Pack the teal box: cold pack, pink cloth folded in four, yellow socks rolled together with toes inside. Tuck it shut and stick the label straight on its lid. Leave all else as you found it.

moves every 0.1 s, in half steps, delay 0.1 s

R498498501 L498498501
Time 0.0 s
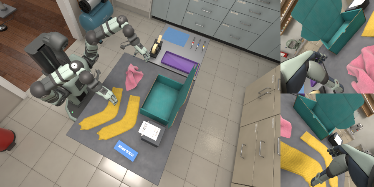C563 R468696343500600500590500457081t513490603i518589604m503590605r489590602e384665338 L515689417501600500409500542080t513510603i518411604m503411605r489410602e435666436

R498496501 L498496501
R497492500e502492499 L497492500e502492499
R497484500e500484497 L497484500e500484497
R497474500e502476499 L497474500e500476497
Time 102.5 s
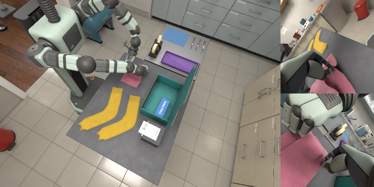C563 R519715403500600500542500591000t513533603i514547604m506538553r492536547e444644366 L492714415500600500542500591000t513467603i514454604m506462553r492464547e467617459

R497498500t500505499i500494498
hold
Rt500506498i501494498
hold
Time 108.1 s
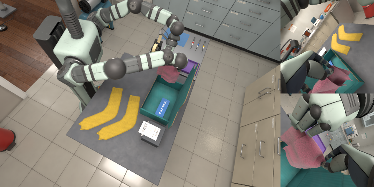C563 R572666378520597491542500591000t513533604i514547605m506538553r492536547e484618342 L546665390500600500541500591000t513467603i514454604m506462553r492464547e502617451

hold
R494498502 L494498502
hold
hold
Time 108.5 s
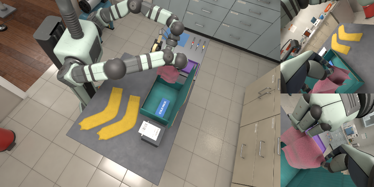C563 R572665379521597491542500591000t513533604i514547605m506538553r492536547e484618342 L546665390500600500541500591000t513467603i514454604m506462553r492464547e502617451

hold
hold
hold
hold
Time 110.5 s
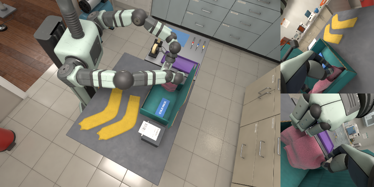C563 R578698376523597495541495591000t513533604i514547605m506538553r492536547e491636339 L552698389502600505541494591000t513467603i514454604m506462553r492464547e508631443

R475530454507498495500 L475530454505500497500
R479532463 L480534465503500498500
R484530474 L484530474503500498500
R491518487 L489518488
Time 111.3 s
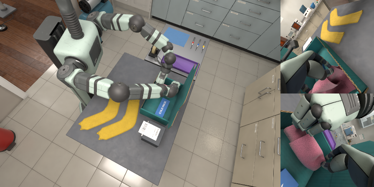C563 R573707366525597500539489591000t513533604i514547605m506538553r492536547e487639325 L547706378504599510541489590000t513467603i514454604m506462553r492464547e505633433

hold
hold
R500498503 L498498504
hold
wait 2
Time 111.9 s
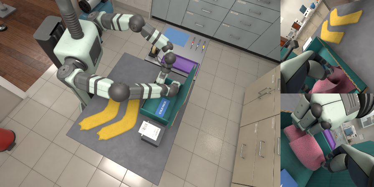C563 R573707366525597500539490591000t513533604i514547605m506538553r492536547e487639326 L547706378504599510541489590000t513467603i514454604m506462553r492464547e505634433

R493508493 L494508495
R489518484 L490518485
R483530473e499526481 L483530473
R481536467 L480538465502500499500
R481536462502500499500 L479538463
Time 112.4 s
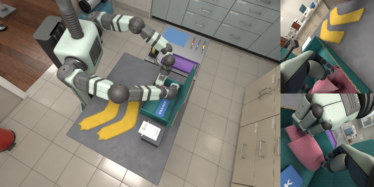C563 R571710363525597500539490591000t513533604i514547605m506538553r492536547e487641323 L546710375504599510541489590000t513467603i514454604m506462553r492464547e505636431

R482530464503498498500 L480530465503500498500
R481526469504498499500 L482524471503500498500
R487516478 L484518477503500498500
R492508489502500499500 L490508490
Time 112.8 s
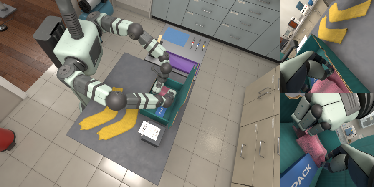C563 R568718355526597503538487591000t513533604i514547605m506538553r492536547e484645317 L542717367505599512541487590000t513467603i514454604m506462553r492464547e503641425

R496502498 L494502499
hold
hold
hold
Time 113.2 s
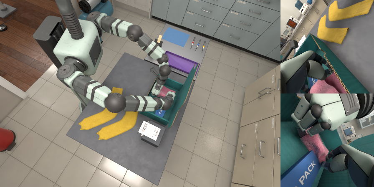C563 R567719354526596504538486591000t513533604i514547605m506538553r492536547e483646316 L541718366506599513541486590000t513467603i514454604m506462553r492464547e503642424

R494500495 L494500495
R492502489 L490502490
R493500490t500501499i500498499m500500502r500500502 Lt500502500i500499500m500500502r500501502
R495500496t500491500i500508500m500499503r500498505 Lt500511501i499490501m500500504r500502505
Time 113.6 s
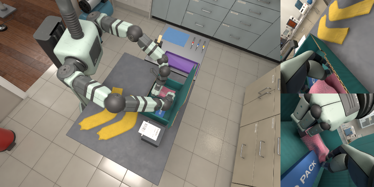C563 R567719353526596503538486591000t513533604i514547605m506538553r492536547e483646315 L541719364506599513541486590000t513467603i514454604m506462553r492464547e502643423

Rt500484501i499514501m500499508r500499505 L497498502t500517502i499484502m499501508r500501505
Rt500484501i499515501m500499504r500499505 Lt500515501i499485501m499501504r500501505
Ri499509500r500499504 Lm500500502r500501504
Rm499500502r500499503 Li500497500m500500502r500501503
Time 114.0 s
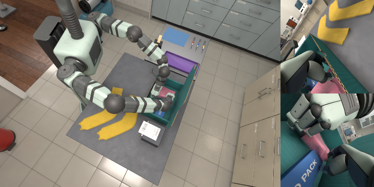C563 R566719352526596503538486591015t513521604i513559606m506537559r492535552e483646314 L540719364506599513541486590017t513481605i513440605m505463559r492465552e502643423

Rt500497500m499500503 Lm500500503
Lr500500501
Rt500498500
hold
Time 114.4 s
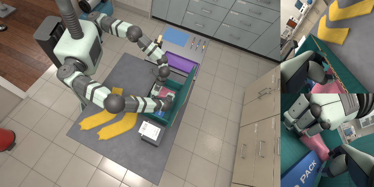C563 R566719352526596503538486591021t512516604i512563605m505536562r492534555e483646314 L540719364506599513541486590022t513485604i513436605m505463562r492466555e502643423

hold
R498496501 L497496502
R496484498498500501500 L496482501498500501500
R495466496496502501500 L496466498494500502500
R494446499492502503500t500501500 L494448499492500503500
R497430502491502504500 L495432503491500504500
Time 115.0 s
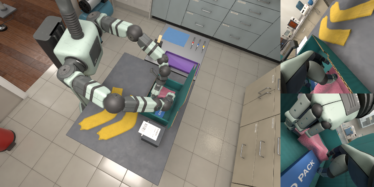C563 R566716351526597502539488591022t512515604i512563605m505536562r492534555e482643314 L540715363505599511541488590022t513485604i513436605m505463562r492466555e502641423

R499420508489502505500 L497420507489500505500
R500416510487502506500 L500416510487500506500
R500430510489502505500 L500430510489500505500
R499450506492502503500 L500450507492500503500
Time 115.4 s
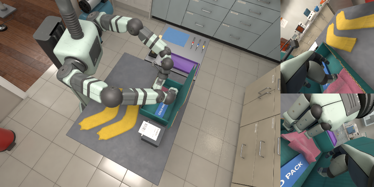C563 R566701351522597494541496591021t513516604i512563605m505536562r492534555e481631318 L540700363502600503542496591022t513485604i513436605m505463562r492466555e503634428

R498474501 L497474502
hold
R498498501
hold
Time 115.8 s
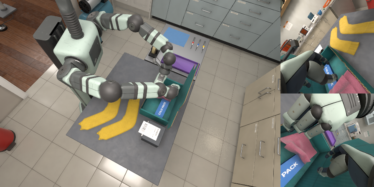C563 R566694352521597491542500591021t513516604i512563605m505536562r492534555e480627320 L540693364500600500542500591022t513485604i513436605m505463562r492466555e503631431

hold
hold
hold
R498500504 L496500505
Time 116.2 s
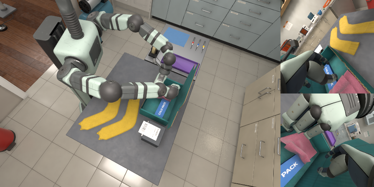C563 R566694352521597491542500591021t513516604i512563605m505536562r492534555e480627320 L540693364500600500542500591022t513485604i513436605m505463562r492466555e503631431

hold
hold
hold
R500512514t500503500i500497500 L502512513t500497500i500503500
R506528525t500507500i500493500 L511528522t500493500i500507500
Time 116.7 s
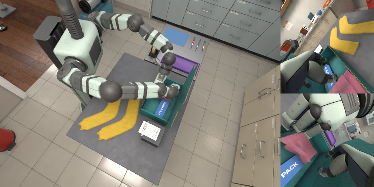C563 R566694352521597491542500591021t513516604i512563605m505536562r492534555e480627320 L540693364500600500542500591022t513485604i513436605m505463562r492466555e503631431

R512542538t500510500i500490500 L517542532t500490500i500509500
R515550543t500502500i500498500e531544527 L523550536t500499500i500502500
R514552541t500507498i501493498m500500499r500500499 L523554536t500494499i500506499m500500499r500500499
R509554538t500501500i500498500m500500501r500500501 L519556531t499500500i500502500m500500501r499500500
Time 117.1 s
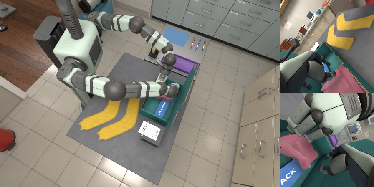C563 R569702359521597491541500591010t513523604i513556605m505536562r492534555e485632324 L544701369500600500542500591011t513477604i513444605m505463562r492466555e506636433

R504552527t500503500i500497500 L511554519t500497500i500504500r500500501
R500550514i500498501r500500501 L505552511t500498501i500503501m500500501r500500501
R498546504t500503499i500496499m501500500r500500499 L500550503t500497500
R493542497502500499500t501510497i502490497m500500498r500500498 L497548495t501494499i501506498m500500499r500500499
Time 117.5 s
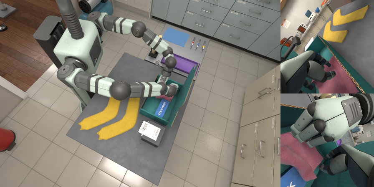C563 R571714364521597491541500591006t513526604i513553605m505536562r492533556e489640328 L548713374500600500542500591008t513475604i513447605m505463563r491466556e508645434

R487524485505500497500t500499500i500501500m500501500r500501500 L490536485502500499500t500498500i500501499m500500499
R483506473508498497500t500502500i500497500m500500499r500501500 L486520476505500497500m501500500
R481494467509498496500t501506498i501493498m500500498r500500498 L482510471505500497500i499497501m500500501
R480492465t501512496i502487495 L482506474503500498500
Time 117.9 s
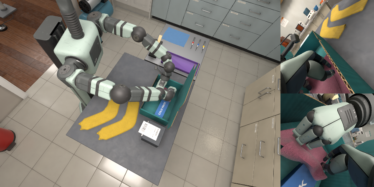C563 R569720361522597494541497591001t513529603i514549604m505537562r492534555e488643324 L547722371501600502542498591003t513472604i513450605m505463562r491466555e508652432

R483496468503500498500t499496501i499503501m500500501r500500501 L483504475
R486496473t499493503i498509503r500500502 L486500480
R491484484 L488482489
R495466493m500500501 L490460497
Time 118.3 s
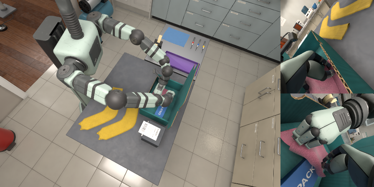C563 R566719354524597497541493591000t513530603i514547604m505537561r492534555e484643318 L545723365502600503542496591004t513473605i513448605m505463563r491466555e506653428

R496450498498500501500t500499500i500501500 L488438501
R496438498496500501500 L487426502
R497424500494500502500 L485412503497500502500
R498416501492502503500e493456515 L483404504495500503500
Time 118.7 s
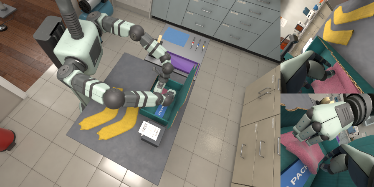C563 R566710353523597496541494591004t513527604i513551605m505537562r492534555e482636317 L543712364502600503542496591004t513473605i513448605m505463563r491466555e505643428

R497430502492502503500e499468516 L485418506
R497448502495500503500 L488440504498500501500
R498472501497500502500 L492468503498500501500
hold
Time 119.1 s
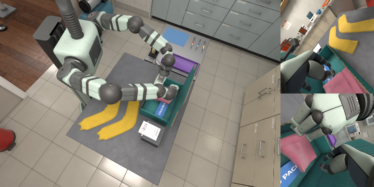C563 R565695352521597491541499591004t513527604i513551605m505537562r492534555e480628319 L540695364500600501542499591004t513473605i513448605m505463563r491466555e503632430

R498500501
hold
L497498502
Lt500504501i500495501m500500503r500500501
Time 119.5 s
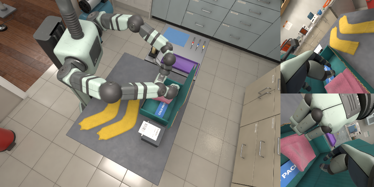C563 R566695352521597491542500591004t513527604i513551605m505537562r492534555e480627319 L540694364500600500542500591004t513473605i513448605m505463563r491466555e503632431

Lt499515502i499483502m499497517r500502511
Lt500525501i502473501m498479535r499492533
Lt500532498i504471498m498459536r498461545
Lt501524497m499452524r498447534
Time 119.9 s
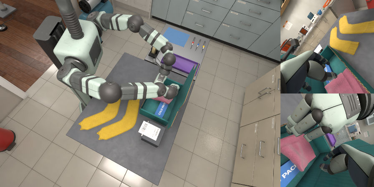C563 R566694352521597491542500591004t513527604i513551605m505537562r492534555e480627319 L540694364500600500542500591027t512486606i513432608m504460582r491468569e503632431

Lt500515497i503488497
Lm500484500r500481501
Lm500494499r500490499
Lr500493499
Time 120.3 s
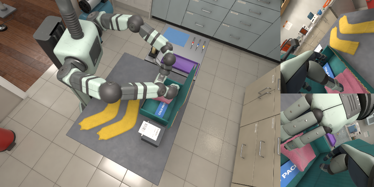C563 R566695352521597491542500591004t513527604i513551605m505537562r492534555e480627319 L540694364500600500542500591080t512510603i517411604m503413606r489417603e503632431

Ri500501500
Rt500495501i500507501m500500504r500500501
Rt500483502i500517502m499504519r500499514
Rt500471501i502528501m498523537r498511535
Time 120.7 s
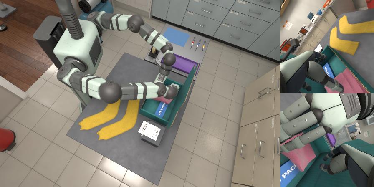C563 R566695352521597491542500591006t512526605i513553606m505536563r492534555e480627319 L540694364500600500542500591080t512510603i517411604m503411605r489410602e503632431

Rt500469498i503529498m498543537r497536545
Rt500478497i504521497m499548522r496557531
Rt500488497m500533506r499541512
Ri502504499r501519500
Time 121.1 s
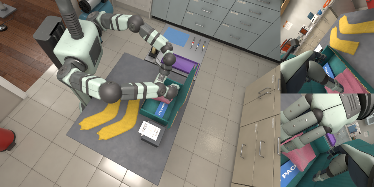C563 R566695352521597491542500591072t512495605i516585605m503574606r489565603e480627319 L540694364500600500542500591080t512510603i517411604m503411605r489410602e503632431

Rr501509498
Rm500502500
R494496502t500506501i500498501m500498500r500500499 L495496506t500498500i500506501m500503500r500502500
R480486499t500510501i500494501m500494500r500493500 L487486519t500495501i500510501m500506500r500505500
